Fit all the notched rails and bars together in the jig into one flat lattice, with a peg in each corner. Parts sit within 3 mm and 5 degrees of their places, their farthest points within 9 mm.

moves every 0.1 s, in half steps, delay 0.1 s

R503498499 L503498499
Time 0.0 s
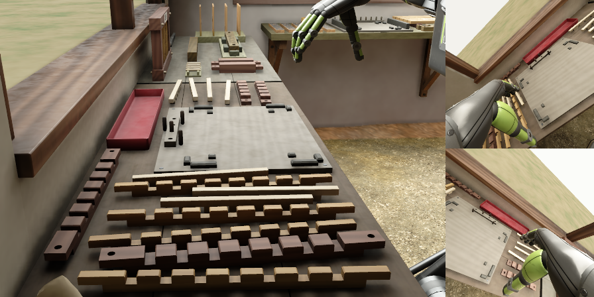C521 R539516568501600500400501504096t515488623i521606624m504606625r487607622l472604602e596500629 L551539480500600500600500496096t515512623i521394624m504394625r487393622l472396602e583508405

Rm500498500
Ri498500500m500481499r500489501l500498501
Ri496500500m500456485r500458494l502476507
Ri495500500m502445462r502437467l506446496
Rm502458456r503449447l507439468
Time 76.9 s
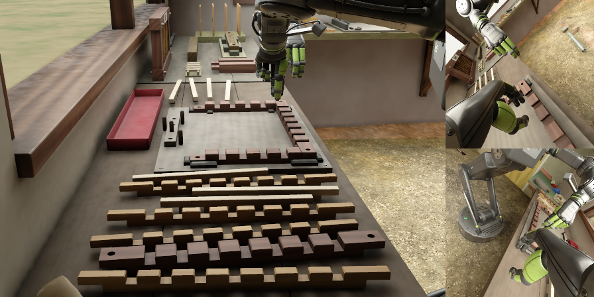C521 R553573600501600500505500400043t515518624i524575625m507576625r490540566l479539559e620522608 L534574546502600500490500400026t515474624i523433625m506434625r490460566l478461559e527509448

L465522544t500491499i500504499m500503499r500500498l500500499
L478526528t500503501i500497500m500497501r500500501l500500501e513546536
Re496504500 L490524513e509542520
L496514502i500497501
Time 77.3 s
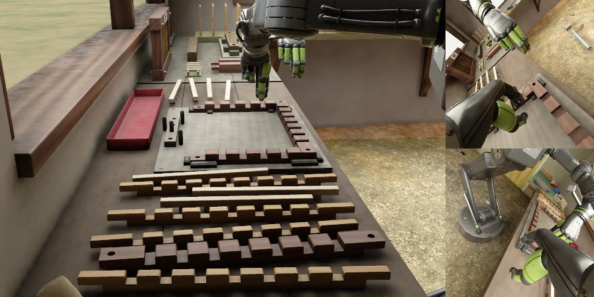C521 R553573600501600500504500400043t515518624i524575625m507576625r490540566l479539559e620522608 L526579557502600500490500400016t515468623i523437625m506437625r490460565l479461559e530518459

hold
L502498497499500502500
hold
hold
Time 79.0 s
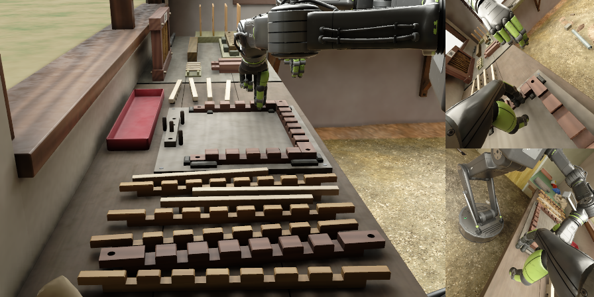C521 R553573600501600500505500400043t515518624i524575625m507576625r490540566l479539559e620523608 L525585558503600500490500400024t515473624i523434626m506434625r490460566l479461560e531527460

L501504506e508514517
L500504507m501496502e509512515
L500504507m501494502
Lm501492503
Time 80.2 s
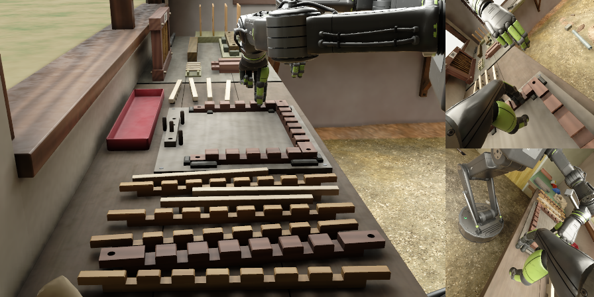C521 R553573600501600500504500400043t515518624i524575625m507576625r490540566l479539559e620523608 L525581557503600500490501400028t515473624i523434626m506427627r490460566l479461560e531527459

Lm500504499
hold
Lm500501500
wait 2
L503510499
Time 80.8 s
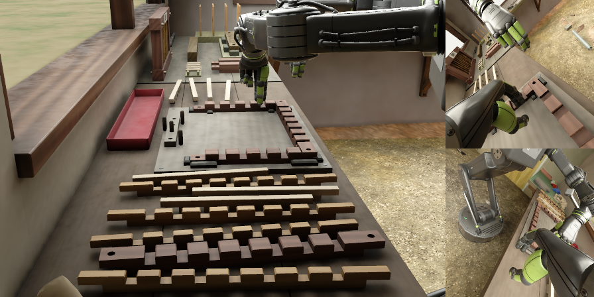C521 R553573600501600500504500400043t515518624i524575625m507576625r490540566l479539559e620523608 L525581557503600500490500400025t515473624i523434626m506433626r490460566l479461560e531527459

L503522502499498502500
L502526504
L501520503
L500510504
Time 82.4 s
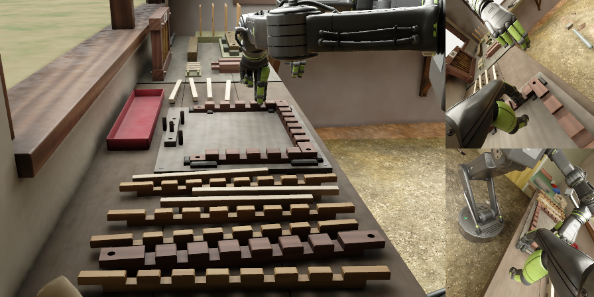C521 R553573600501600500504500400043t515518624i524575625m507576625r490540566l479539559e620523608 L526581558502600500491500400029t515473624i523434626m506424628r490460566l479461560e531526459

Lm500508498
hold
hold
L503510499
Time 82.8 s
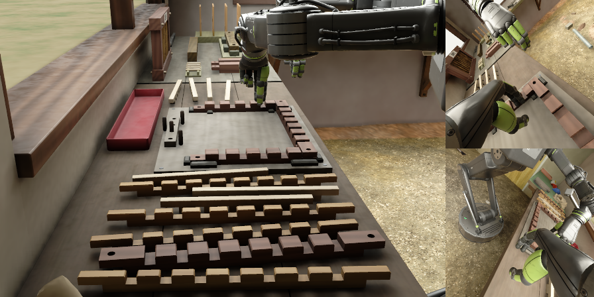C521 R553573600501600500504500400043t515518624i524575625m507576625r490540566l479539559e620523608 L525581557502600499491500400025t515473624i523434626m506433626r490460566l479461560e531526459

L503522499500502500500
L502524501
L501518503
L501510506500500500500
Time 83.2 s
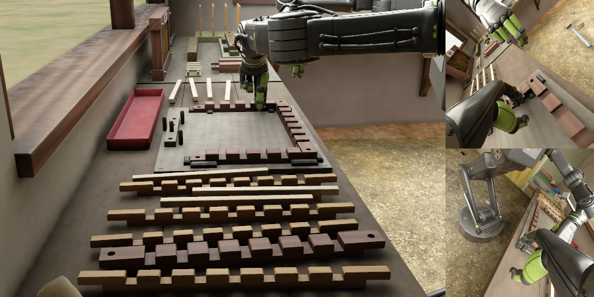C521 R553573600501600500505500400043t515518624i524575625m507576625r490540566l479539559e620523608 L525586558503600499490500400024t515473624i523434626m506434625r490460566l479461560e532529460

L501506506
L500504512
L501504517m500495502
Lm500491503
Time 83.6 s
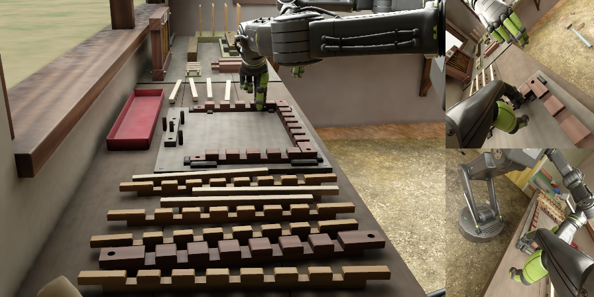C521 R553573600501600500505500400043t515518624i524575625m507576625r490540566l479539559e620523608 L526586560503600500490500400021t515473624i523434626m506441622r490460566l479461560e533530462

L501502503m500487505
L500498488m500484506
L500492477m500482506
L500480477m500483505
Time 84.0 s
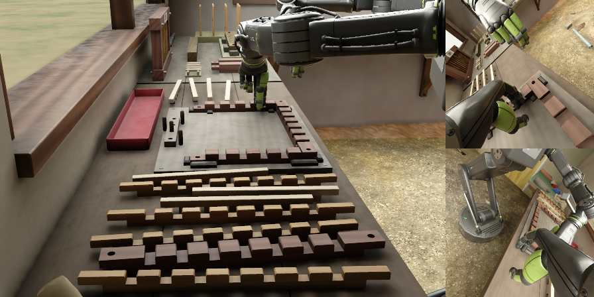C521 R553573600501600500505500400043t515518624i524575625m507576625r490540566l479539559e620523608 L525585559503600499490500400022t515473624i523434625m506438624r490460566l479461560e533530463

L502468485m500488503
L503474492m500497501
L501488494m500506498
Lm500509498
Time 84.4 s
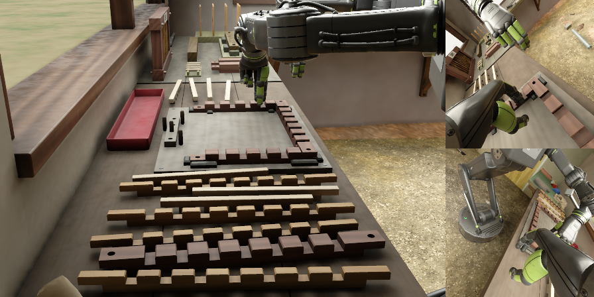C521 R553573600501600500504500400043t515518624i524575625m507576625r490540566l479539559e620523608 L526581557503600499490499400029t515473624i523434625m506425628r490460566l479461560e531527459

hold
Lm500504499
hold
hold
Le501486506
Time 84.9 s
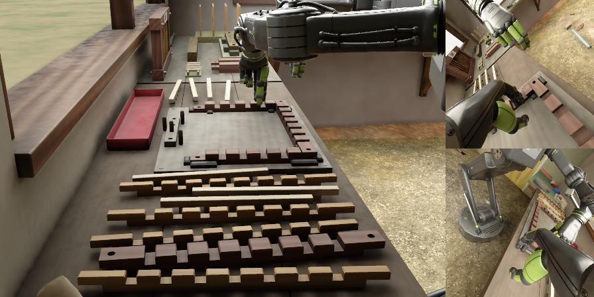C521 R553573600501600500504500400043t515518624i524575625m507576625r490540566l479539559e620523608 L525581557503600499490499400025t515473624i523434625m506433625r490460566l479461560e531527459

Le501470506
L501496498e503462511
L501496498e503462511
Re496502500 L499496497e505464510
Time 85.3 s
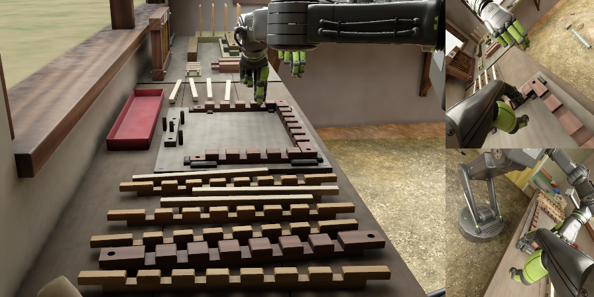C521 R553573600501600500504500400043t515518624i524575625m507576625r490540566l479539559e620522608 L526581557503600499490499400024t515473624i523434625m506434625r490460566l479461560e531521460

Le506472506
hold
hold
hold
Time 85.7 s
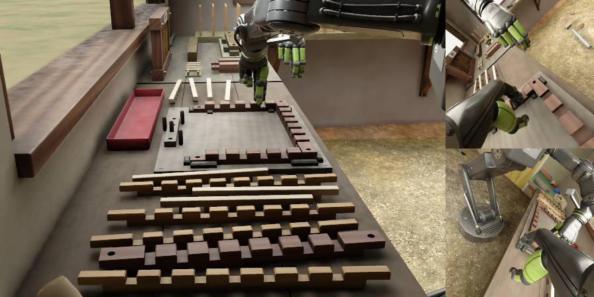C521 R553573600501600500505500400043t515518624i524575625m507576625r490540566l479539559e620523608 L525581557503600499490499400024t515473624i523434625m506434625r490460566l479461560e532515461

hold
L500484493t500499500i500501500e498504496
L498472485t500493499i500505499m500504499r500500499l500500499e493502481
L492466457504496500500t500497500i500503500m500503500r500501500l501500500
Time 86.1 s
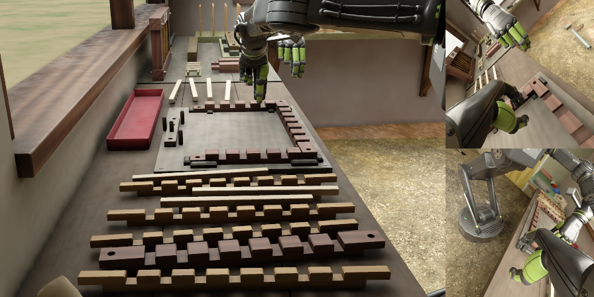C521 R553573600501600500505500400043t515518624i524575625m507576625r490540566l479539559e620523608 L525579557503600499490499400024t515473624i523435625m506434625r490460566l479461560e531516460

L485468427507496500500t501491498i500505499m500505498r500500499l500500499
L476476402508496498500t500501501i500499501m500500501r500500501l500500501
L476490391508496498500t500493499i500504499m500504499r500499499l500500499e475494385
L475498385510494499500t499503501i500498500m500499501r500500501l500500501e484494379
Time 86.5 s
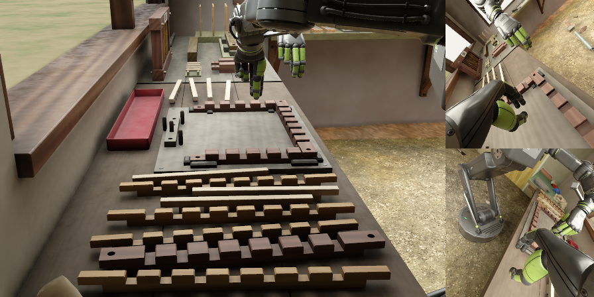C521 R553573600501600500504500400043t515518624i524575625m507576625r490540566l479539559e620523608 L521574541503600504493505400015t516467624i523438625m506437625r490460566l479461559e526512444

L475500385510494499500e493504380
L476500388508494498500e502512383
L476500388508494498500e511518384
L475500385510496499500e521522383
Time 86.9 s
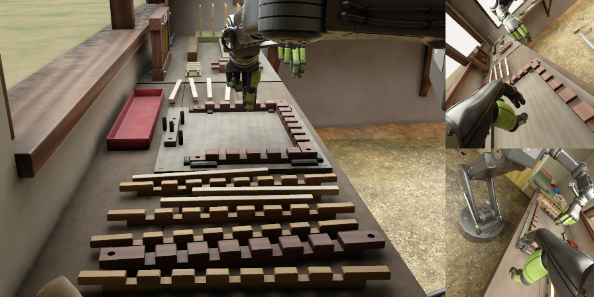C521 R553573600501600500504500400043t515518624i524575625m507576625r490540566l479539559e620523608 L516574517502599512498512401017t515469624i523437625m506437625r490460566l478461560e524513417

L475498385510496499500e530524389
L475500385510494499500t500501500e538528394
L474498387510494499500e545526401
L473500384510494499500e553524404
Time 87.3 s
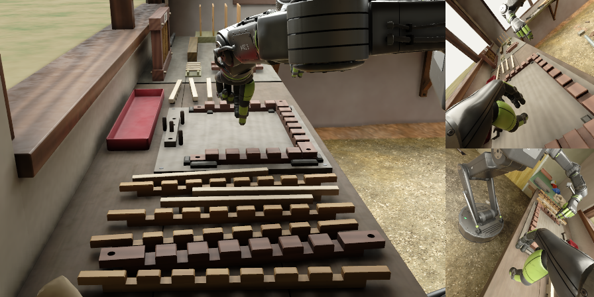C521 R553573600501600500504500400043t515518624i524575625m507576625r490540566l479539559e620523608 L510574493501598520502520402017t515469624i523437625m506437625r490460566l478461560e531517393

Re497496501 L474500387510494499500e557522416
L476502388508496498500e559524424
L475500390509496501500e556516436
L477508398509494501500e552512447
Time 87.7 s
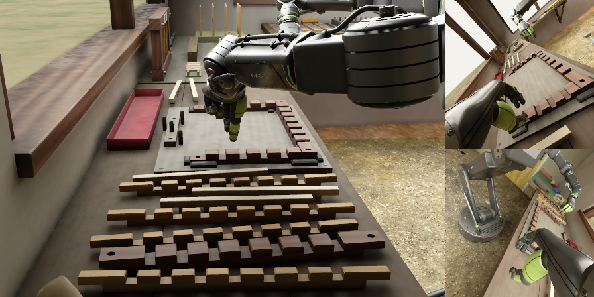C521 R553573600501600500504500400043t515518624i524575625m507576625r490540566l479539559e620522608 L505574469500596527506527404018t515470624i523437625m506437625r490460566l478461560e544522374

L479514409507494500500e544510459
L483522426506496499500
L487530442504498500500
L492534464
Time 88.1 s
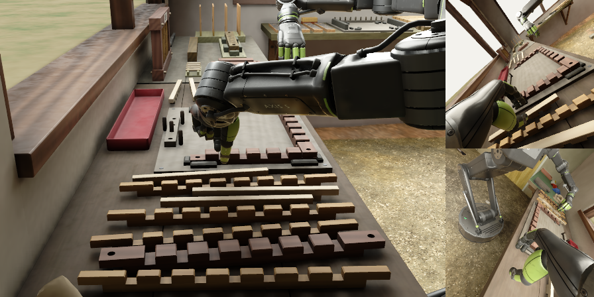C521 R553573600501600500504500400043t515518624i524575625m507576625r490540566l479539559e620522608 L500578451499595532510532406018t515470624i523437625m506437625r490460566l478461560e554525364

L497528482
L501516494500500500500
hold
hold
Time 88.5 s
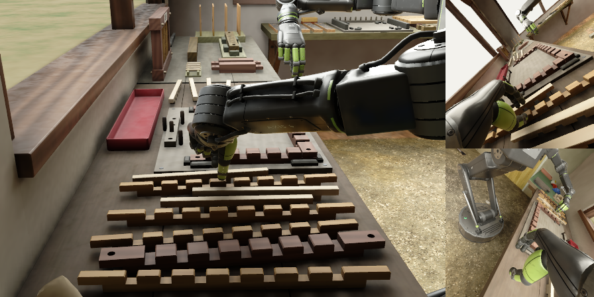C521 R553573600501600500505500400043t515518624i524575625m507576625r490540566l479539559e620522608 L499583447499594533510533406018t515470624i523437625m506437625r490460566l478461560e555527363

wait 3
L502498501
hold
L502500501
hold
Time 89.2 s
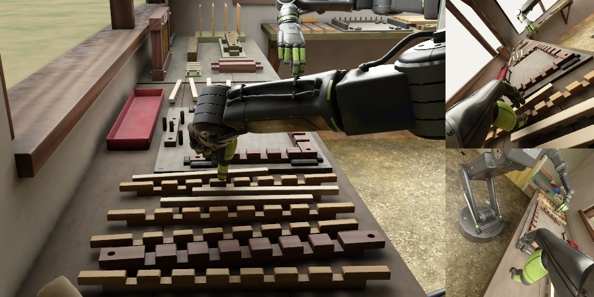C521 R553573600501600500504500400043t515518624i524575625m507576625r490540566l479539559e620522608 L499583448499594533510533406018t515470624i523437625m506437625r490460566l478461560e555527363

hold
hold
L502500501497500501500
L501502503494502501500
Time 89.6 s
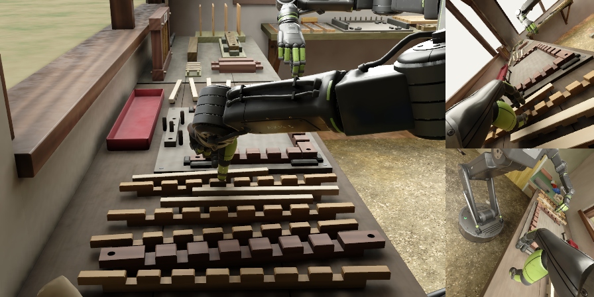C521 R553573600501600500504500400043t515518624i524575625m507576625r490540566l479539559e620522608 L499583448499594533510533406018t515470624i523437625m506437625r490460566l478461560e555527363

L500506504490502501500
L500510504487502501500
L501510503489500503500
L502510501490500501500
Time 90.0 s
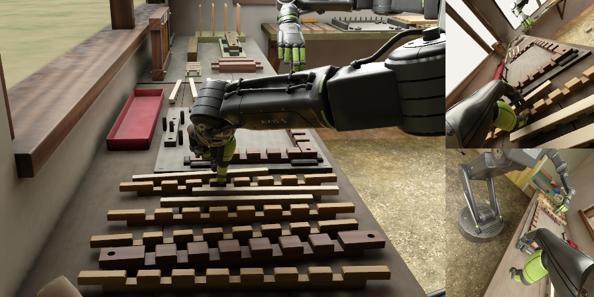C521 R553573600501600500504500400043t515518624i524575625m507576625r490540566l479539559e620522608 L499585449499597526508526404018t515470624i523437625m506437625r490460566l478461560e553526365

L500510500491500499500
L500510500491500499500
L502510501491500499500
L502508501493500500500
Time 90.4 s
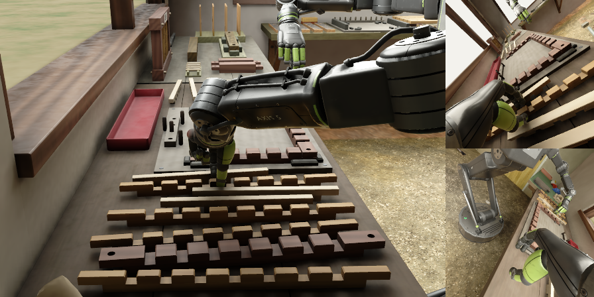C521 R553573600501600500505500400043t515518624i524575625m507576625r490540566l479539559e620522608 L499588448499598519509519402018t515470624i523437625m506437625r490460566l478461560e551526366

L503504499
hold
hold
hold
L501498498t500503500i500497500m500497500
